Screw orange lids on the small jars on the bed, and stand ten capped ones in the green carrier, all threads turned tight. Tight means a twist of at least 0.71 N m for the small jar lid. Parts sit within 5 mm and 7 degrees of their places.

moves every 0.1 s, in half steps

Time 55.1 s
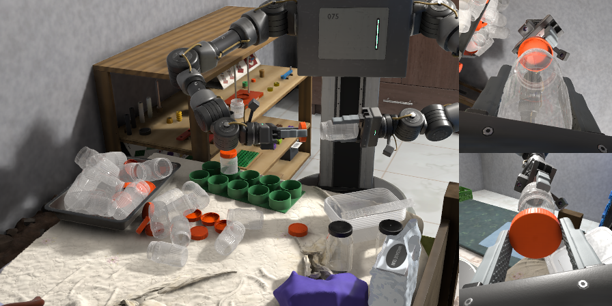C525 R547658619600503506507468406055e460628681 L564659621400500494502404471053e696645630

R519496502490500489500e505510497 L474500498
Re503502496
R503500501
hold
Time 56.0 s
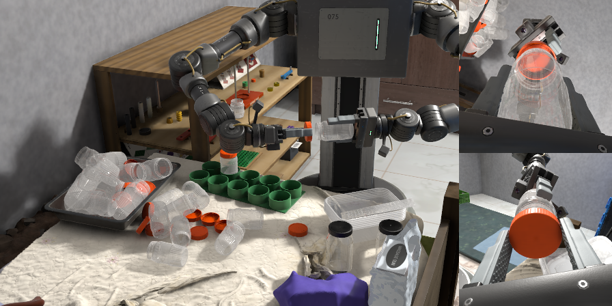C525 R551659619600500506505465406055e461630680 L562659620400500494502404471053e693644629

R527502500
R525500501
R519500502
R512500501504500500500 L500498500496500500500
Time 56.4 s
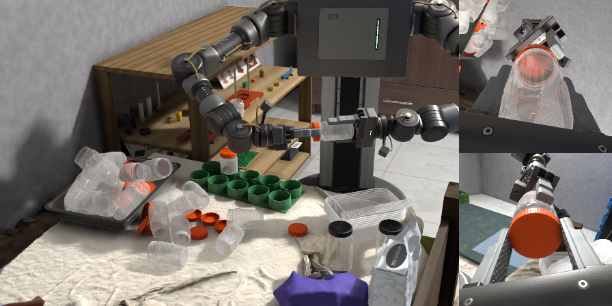C525 R556659619600500506506465406055e463631678 L562659620400500494502404471053e693644629

R507500501526500502500 L498498501472500498500
R504500500555500503500 L496498502445500497500
R504500500585500504500 L494498501415500496500e491488491
R504500500604500505500 L494498501396500495500
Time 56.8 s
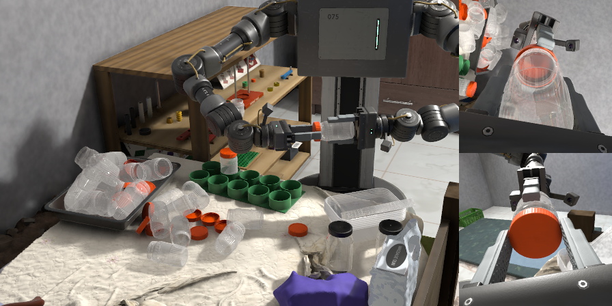C525 R556659619600500506506499400055e463633678 L562659620400500494499400506053e693643628

R504500500614500507500 L496498500385500494500
R505500502615500506500 L496498502385502494500e491480487
R504500500616500508500 L496496502384502492500
R503500501618500507500 L494496501382500493500e488476486
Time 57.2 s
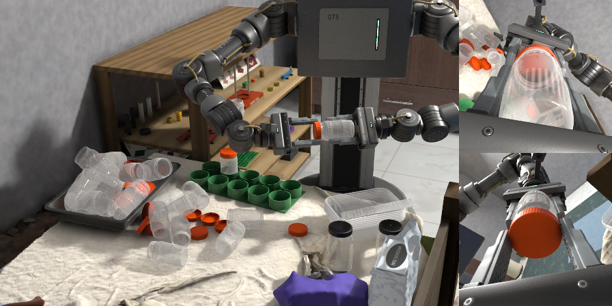C525 R556659619600500506504573431055e464638680 L562659620400501494495436577053e692639626

R503500501615500506500 L494496501385502494500
R504502500616500508500 L496496502385502494500
R504502500616500508500 L496496502385502494500e488482490
R504502498616500508500 L495496503385502494500
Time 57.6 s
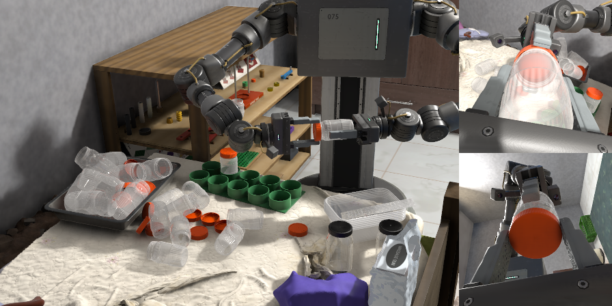C525 R557659620600500506500600507055e466642680 L562659620400501493493513599053e690636624

R504502498614500507500 L495496503385502494500e485478488
R504502498615500509500 L496498505385502494500
R504502498616502508500 L496496505383502495500
R504500498616502508500 L496496505385502494500e486480489
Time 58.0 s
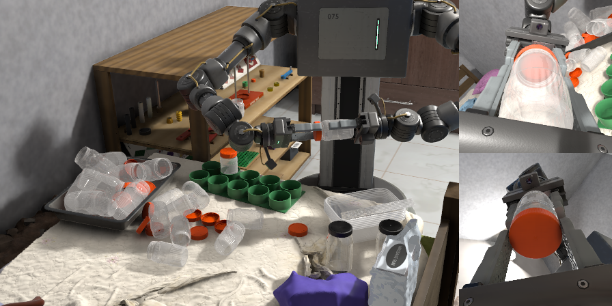C525 R557659620600500507495563577055e469646680 L562659620400500493496582558053e689633623

R504500498616502508500 L496498505382502493500
R503500496616502508500 L496498505384502492500
R503502496615502506500 L496500505384502492500e484482490
R503500496614502507500 L496498505386502493500
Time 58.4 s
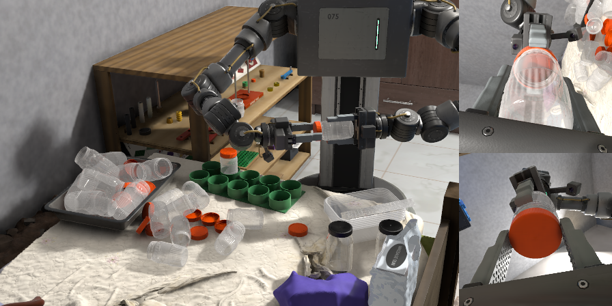C525 R557659620600500507493485599055e472651680 L562659620400500493501598479053e686629621

R503500496616502508500 L496498505384502492500e481478489
R503500496616502508500 L496500505384502492500
R503500496615502506500 L496500505385502491500
R503500496611502506500e509510500 L496500505388502492500e495498498
